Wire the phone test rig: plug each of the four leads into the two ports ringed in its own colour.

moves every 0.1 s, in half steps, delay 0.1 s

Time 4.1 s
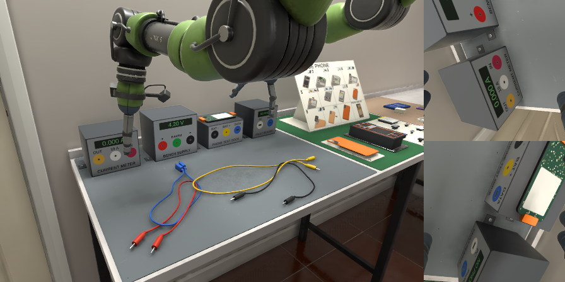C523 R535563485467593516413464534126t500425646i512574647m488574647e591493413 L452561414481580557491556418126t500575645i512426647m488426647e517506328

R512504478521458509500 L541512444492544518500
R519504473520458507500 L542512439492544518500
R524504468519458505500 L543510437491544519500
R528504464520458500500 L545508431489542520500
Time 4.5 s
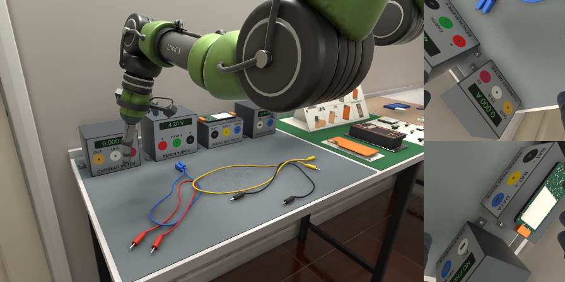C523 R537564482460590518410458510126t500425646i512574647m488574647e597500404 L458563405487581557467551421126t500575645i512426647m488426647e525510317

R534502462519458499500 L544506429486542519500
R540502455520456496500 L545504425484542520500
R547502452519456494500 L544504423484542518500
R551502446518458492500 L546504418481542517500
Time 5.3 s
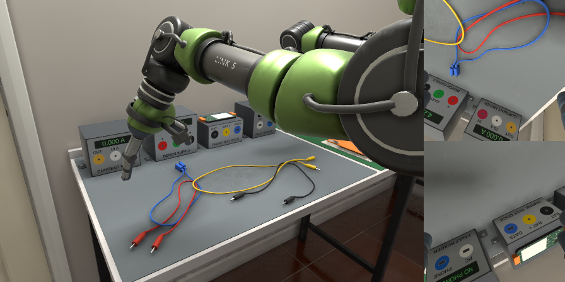C523 R552565465457589515416467457126t500425646i512574647m488574647e616511380 L474565378495589545424525441126t500575645i512426647m488426647e543512293

R581500425514460481500 L551500394473538513500
R587500418513460479500 L555500388472536512500
R592498414510460478500 L556500385472536510500
R597498410510464476500 L557500383471534508500
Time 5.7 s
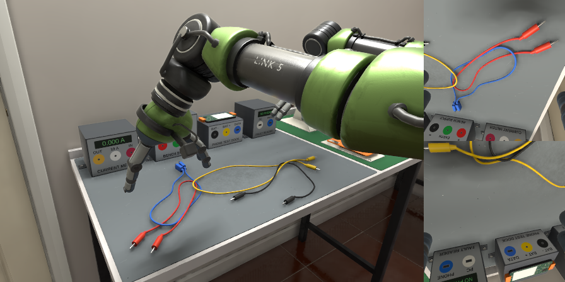C523 R566565453464592513426480435126t500425646i512574647m488574647e628512364 L482565360496595531411511456126t500575645i512426647m488426647e554509280

R599498409507466475500 L553498389473530507500
R599500409504468474500 L545498410476524506500
R599500409503470475500 L532498437482516503500
R595500411499472477500 L519500464
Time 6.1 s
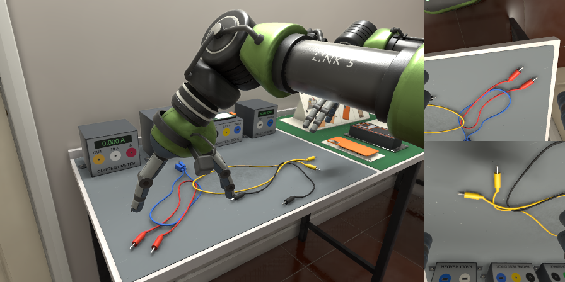C523 R582565437475596510439493421126t500425646i512574647m488574647e641509349 L491565342496599517404501471126t500575645i512426647m488426647e562504269

R587500418498476479500
R570500434497482482500
R550500453499488487500
R528500473499494492500
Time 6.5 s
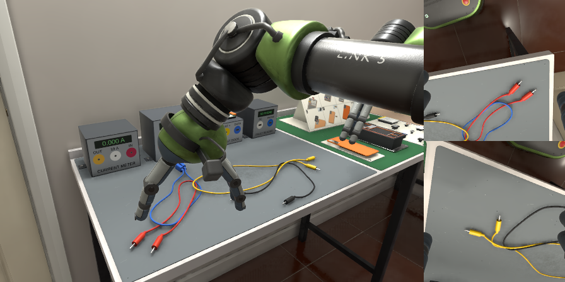C523 R597565424486599507450499414126t500425646i512574647m488574647e650504337 L493565339496599513404500474126t500575645i512426647m488426647e563503267

hold
hold
hold
hold
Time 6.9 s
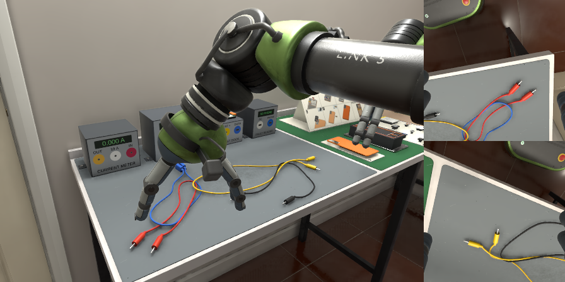C523 R599565422488599506451500413126t500425646i512574647m488574647e651503336 L493565339497599513404500474126t500575645i512426647m488426647e563503267

B503501499
B511502497
B523505494
B536508491
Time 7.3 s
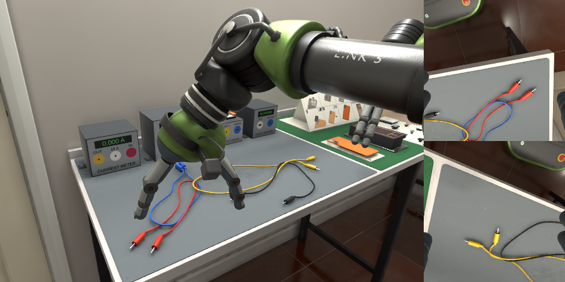C523 R598564423488599507450500413126t500425646i512574647m488574647e648503338 L491564341496599514403500474126t500575645i512426647m488426647e559503270

B546510488
B554511486
B559512484
B562513484
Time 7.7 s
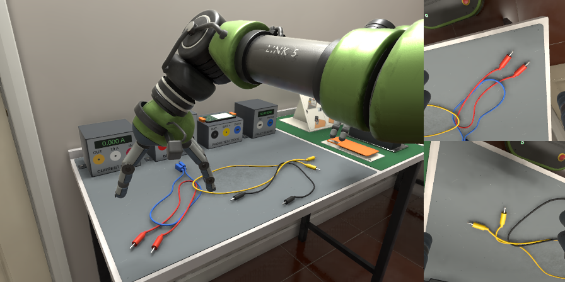C523 R586565436488599507448500415126t500425646i512574647m488574647e632503351 L476565358497599514403500477126t500575645i512426647m488426647e541503286

B561513484
B558512485
B552511486
B544509488
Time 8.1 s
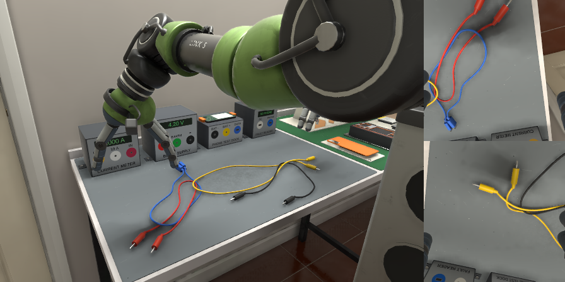C523 R572565453489599507444500417126t500425646i512574647m488574647e615503365 L459565380498599514402500482126t500575645i512426647m488426647e521503304

B533507491
B522505494
hold
hold
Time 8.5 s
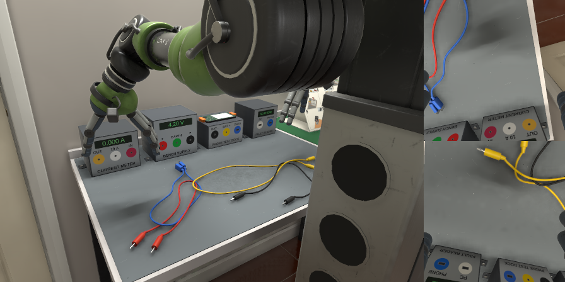C523 R565565462489599507442499419126t500425646i512574647m488574647e608503371 L450565392498599513401500484126t500575645i512426647m488426647e513503312

hold
hold
hold
hold
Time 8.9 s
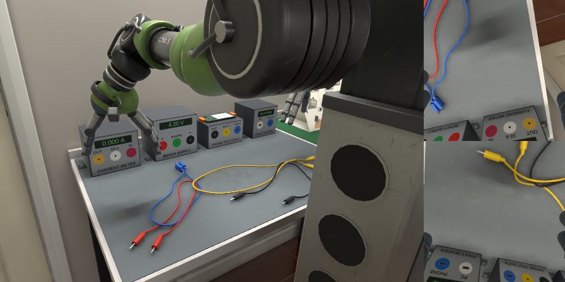C523 R566564461488599508442500419126t500425646i512574647m488574647e608503371 L451564390498599514401500484126t500575645i512426647m488426647e513503312

hold
hold
hold
hold
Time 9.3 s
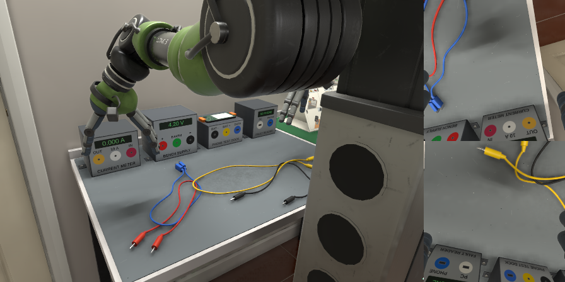C523 R565565462489599507442500419126t500425646i512574647m488574647e608503371 L450565391498599514401500484126t500575645i512426647m488426647e513503312

Rt500504500i500496500m500496500 L511504506500496500500t500496500i500504500m500504500
Rt500512500i500488500m500488500 L520512518498490501500t500488500i500512500m500512500
L537526537496478500500t500488500i500512500m500512500
Rt500511499i500490499m500490499 L549536551492470501500t500489500i500511500m500511500
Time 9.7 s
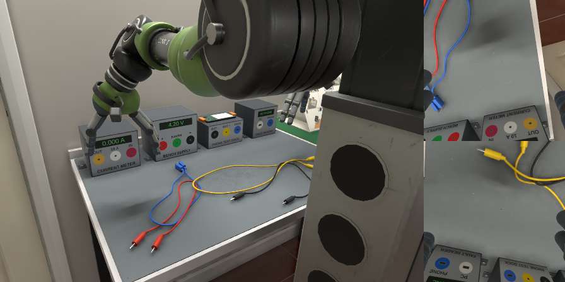C523 R566565461489599508442500419115t500433646i512565647m488565647e608503371 L453566393497599513402500481116t500567646i512434647m488434647e508504312

Rt500511499i500489499m500489499 L564546564491462499500t500489500i500511500m500511500
Rt500511500i500489500m500489500 L572550569489458500500t500489500i500511500m500511500
Rt500512500i500488500m500488500 L577552574491456499500t500489500i500511500m500511500
Rt500513497i500487497m500487497 L578552573490456498500t500489499i500511498m500511498
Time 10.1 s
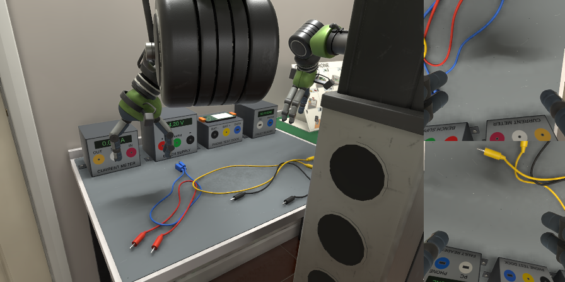C523 R565565461489599508442500419085t500448645i512551647m488551647e608503371 L465575404494600506410498457086t500552646i512449647m488449647e495509324

Rt500512493i500488493m500488493 L578548573492456497500t500489495i500511494m500511494
Rt500513486i500487486m500487486 L575544571493456494500t500489489i500512488m500512488
Rt500512487i500488487m500488487 L568540565497460493500t500487485i500512486m500512486
Rt500511491i500489491m500489491 L558538556499466492500t500489489i500511490m500511490
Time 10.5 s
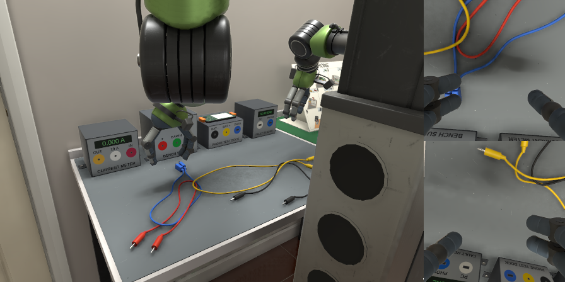C523 R566565462489599508442500419054t500463636i512535636m488535636e608503371 L476582415495600501422497438059t500539638i512464638m488464638e492512342

Rt500511496i500490496m500490496 L543532541501474493500t500489494i500511495m500511495
Rt500509499i500494499m500494499 L530526526500482496500t500490497i500510498m500510498
Ri500495500m500495500 Lt500494499i500506499m500506499
Rt500502499i500499500m500499500 Lt500499500i500501500m500501500
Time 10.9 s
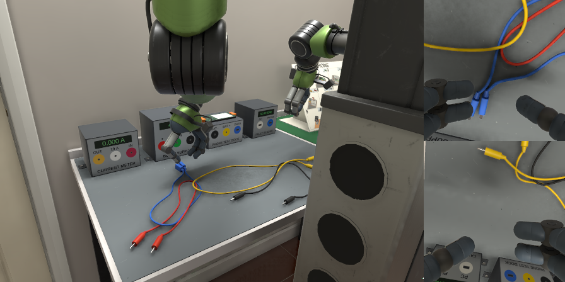C523 R566565462489599508442500419031t500476630i512524630m488524630e608503371 L483588422497600501432499427032t500526630i512476631m488476631e492512351

Rt500507496i500494498m500494498 L502502499t500495498i500503499m500503499
Rt500502499i500499500m500499500 Lt500498500i500502500m500502500
Rt500506498i500496499m500496499 Lt500495498i500504499m500504499
Rt500497502i500500501m500500501 Lt500501500i500500501m500500501
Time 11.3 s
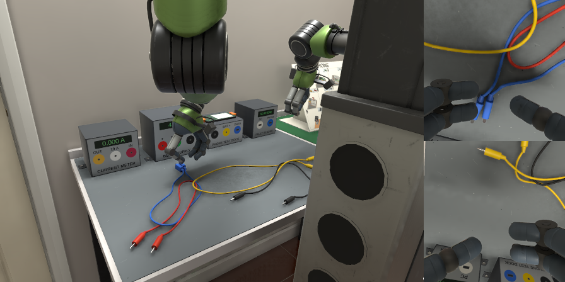C523 R566565462489599508442500419023t500481627i512521630m488521630e608503371 L484588423498600501432499426026t500522629i512479630m488479630e492512352

Rt500497502 L499504498500498500500t500500501
L500514496498496501500i500499500m500499500
L501530493496490502500t500500501
L502544490492488501500
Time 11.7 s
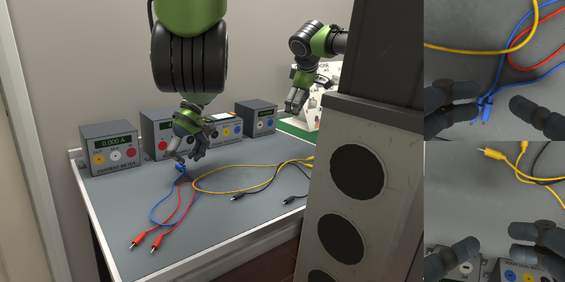C523 R566565462489599508442500419025t500478629i512521630m488521630e608503371 L484590422498600500434498425026t500522629i512479630m488479630e492512353

L502550490492486501500
L501548491
L500538496
L501528497
